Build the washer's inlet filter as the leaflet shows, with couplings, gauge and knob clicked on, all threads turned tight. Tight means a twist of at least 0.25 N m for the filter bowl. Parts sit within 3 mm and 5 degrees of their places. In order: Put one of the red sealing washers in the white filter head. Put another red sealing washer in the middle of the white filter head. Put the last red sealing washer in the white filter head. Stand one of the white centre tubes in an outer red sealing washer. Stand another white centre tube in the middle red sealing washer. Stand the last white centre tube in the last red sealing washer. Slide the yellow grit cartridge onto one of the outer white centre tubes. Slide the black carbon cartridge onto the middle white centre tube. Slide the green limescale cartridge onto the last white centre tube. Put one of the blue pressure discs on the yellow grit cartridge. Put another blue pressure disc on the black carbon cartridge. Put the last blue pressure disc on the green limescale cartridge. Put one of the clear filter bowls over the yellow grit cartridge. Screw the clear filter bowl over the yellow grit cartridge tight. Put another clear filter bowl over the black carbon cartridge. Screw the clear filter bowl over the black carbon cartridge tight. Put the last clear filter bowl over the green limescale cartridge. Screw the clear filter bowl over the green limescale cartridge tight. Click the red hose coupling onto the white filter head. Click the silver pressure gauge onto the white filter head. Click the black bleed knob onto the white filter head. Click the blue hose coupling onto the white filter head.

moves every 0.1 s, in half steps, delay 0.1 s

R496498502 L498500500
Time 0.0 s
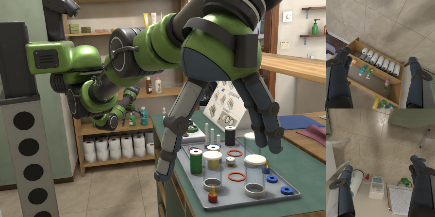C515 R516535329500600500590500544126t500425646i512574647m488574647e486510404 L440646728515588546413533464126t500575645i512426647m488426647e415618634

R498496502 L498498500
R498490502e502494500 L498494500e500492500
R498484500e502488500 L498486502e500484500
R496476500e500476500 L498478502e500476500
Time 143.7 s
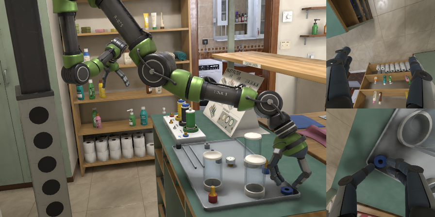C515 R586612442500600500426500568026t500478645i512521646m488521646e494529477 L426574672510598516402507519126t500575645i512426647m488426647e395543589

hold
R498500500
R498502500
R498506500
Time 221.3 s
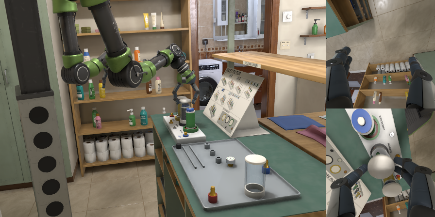C515 R523583590495600500400495501057t500463645i512537647m488537647e463537519 L425574673510598516402507519126t500575645i512426647m488426647e395543589

R500498500502372498500t500499500
R500498498502400498500
R500498498504434498500
hold
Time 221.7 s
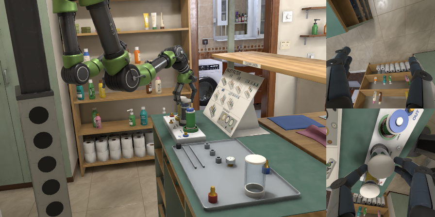C515 R523583591496600497422495438058t500462645i512537647m488537647e461540513 L425574673510598516402507519126t500575645i512426647m488426647e395543589

R498500498502486500500
hold
hold
hold
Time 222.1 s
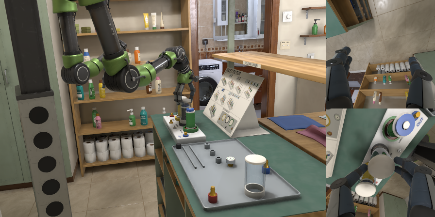C515 R523583591497600497428496430058t500462645i512537647m488537647e461540511 L425574673510598516402507519126t500575645i512426647m488426647e395543589

R500500496500542500500t500504500i500495499m500496499
R500500496500584500500t500505500m500495499
R500498496500616500500t500505500i500495500m500495500
R500498498500630500500t500501500i500499500m500499500
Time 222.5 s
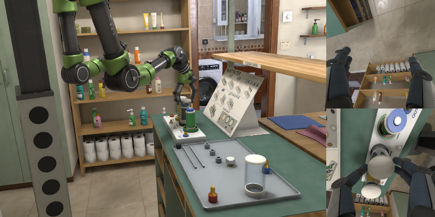C515 R523584590495600498412495453053t500464645i512534646m488535646e461540512 L425574672510598516402507519126t500575645i512426647m488426647e395543589

R500498498500636498500t500504500i500497500m500498500
R500498498498640498500t500508499i500495499m500495499
R500498496498640498500t500510498i500493499m500493499
R500498496498634498500t500509498
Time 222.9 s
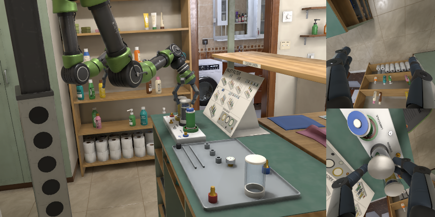C515 R523584590495600502405495529052t500465646i512534647m488534646e463537520 L425574673510598516402507519126t500575645i512426647m488426647e395543589

R500498496498596498500t500509498i500492499m500492499
hold
hold
hold
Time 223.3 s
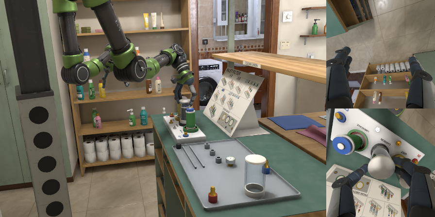C515 R523584590498600504431496573051t500466645i512534647m488534646e467534527 L425574673510598516402507519126t500575645i512426647m488426647e395543589

hold
hold
R500496498500512502500t500504499i500496499m500496499
R500496498500514502500t500499500i500499500m500499500
R502498500500474500500t500499500i500502500m500502500
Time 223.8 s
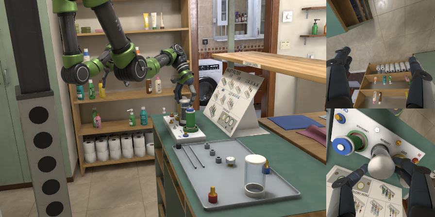C515 R523584590498600503433496574051t500466645i512534647m488534646e467533527 L425574673510598516402507519126t500575645i512426647m488426647e395543589

R502498500500422500500t500498500i500503500m500503500
R500498500500382500500t500498500i500502500
R498498498500366500500m500501500
R498498498502362500500
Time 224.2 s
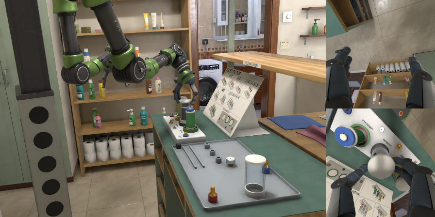C515 R524584590496600503418495558056t500464645i512537647m488536646e465535524 L425574673510598516402507519126t500575645i512426647m488426647e395543589

R498498498502362498500t500499500
R500498498502364498500
R500498500502372498500
R500498500504402498500
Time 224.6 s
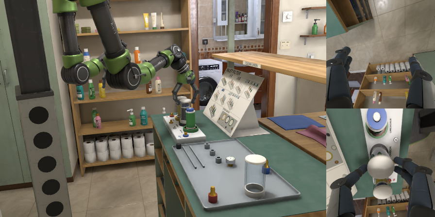C515 R523584590495600498404494472058t500463645i512537647m488537646e461539515 L425574673510598516402507519126t500575645i512426647m488426647e395543589

R500498500504434498500
hold
R498498498502486500500
hold
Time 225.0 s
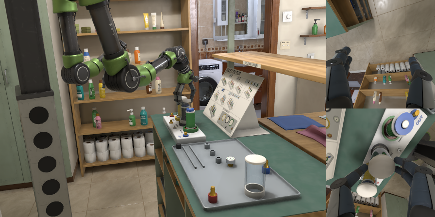C515 R523584591497600497426496433058t500462645i512537647m488537646e461540512 L425574673510598516402507519126t500575645i512426647m488426647e395543589

hold
hold
R498500496500540500500t500504500i500496500m500496500
R500500496500582500500t500505500i500495500m500495500
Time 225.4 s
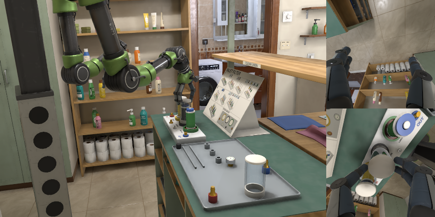C515 R523583591496600498428496430058t500462645i512537647m488537646e461540512 L425574673510598516402507519126t500575645i512426647m488426647e395543589

R500500496500616500500i500495500m500495500
R500500496498632500500t500499500i500495500m500500501
R500500496498638498500t500503500i500498500m500498500
R500498498498640498500t500507499i500496499m500495499
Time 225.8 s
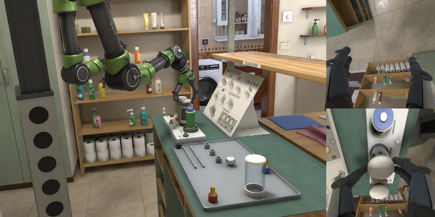C515 R523584590494600500402494479053t500464645i512534647m488535647e461539515 L425574673510598516402507519126t500575645i512426647m488426647e395543589

R502498498498640498500t500511498i500495499m500492498
R502498498498632498500
R502496496498594498500i500493499m500492499
R500496498498552498500
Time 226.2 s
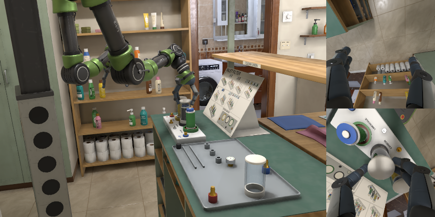C515 R523584590496600503413495548051t500466645i512533647m488534647e466535525 L425574673510598516402507519126t500575645i512426647m488426647e395543589

Rm500491499
hold
hold
hold
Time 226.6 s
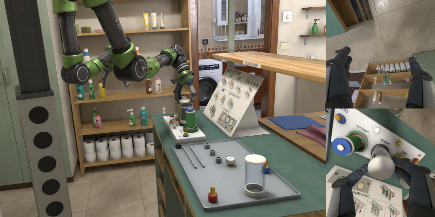C515 R523584590498600503432496573051t500466645i512534647m488535647e467533527 L425574673510598516402507519126t500575645i512426647m488426647e395543589

R502496498502510500500t500504499i500496499m500496499
R502496498502512500500t500499500i500499500m500499500
R502498500502474500500t500498500i500502500m500501500
R502498500500422500500t500497500i500503500m500502500
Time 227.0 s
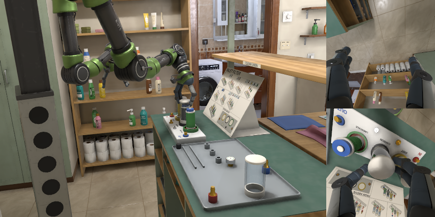C515 R523584590498600503435496576052t500466645i512534647m488535647e468533528 L425574673510598516402507519126t500575645i512426647m488426647e395543589

R500498500500382500500i500502500m500502500
R498498498500366500500t500499500m500501500
R498498498500362500500
R498498498502362498500t500499500
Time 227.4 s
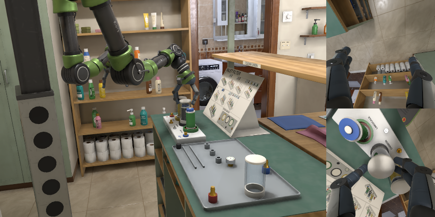C515 R523584590495600501405495532057t500463645i512537647m488537647e464536522 L425574673510598516402507519126t500575645i512426647m488426647e395543589

R500498500502364498500
R500498500504370498500
R500498500504400498500
R500498500504434498500
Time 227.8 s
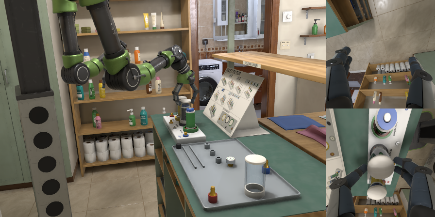C515 R523584590495600497407494463057t500462645i512537647m488537647e461539514 L425574673510598516402507519126t500575645i512426647m488426647e395543589

hold
R498498498502486500500
R498498498500496500500
hold
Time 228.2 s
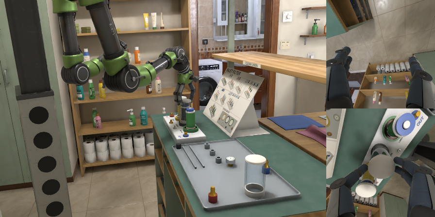C515 R523584591497600497428496431058t500462645i512537647m488537647e461540512 L425574673510598516402507519126t500575645i512426647m488426647e395543589

hold
R500500496500542500500t500504501i500496500m500496500
R500500496500582500500t500505501i500495500m500495500
R500500496500616500500i500495500m500495500
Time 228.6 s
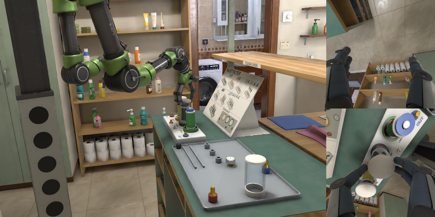C515 R523584591496600497425495434057t500463645i512536647m488536647e461540512 L425574673510598516402507519126t500575645i512426647m488426647e395543589

R500498498500630500500t500501500i500499500m500499500
R500498496500638498500t500504499i500498500m500498500
R500498496498640498500t500508498i500495499m500495499
R500498496498640498500t500510498i500493499m500493499
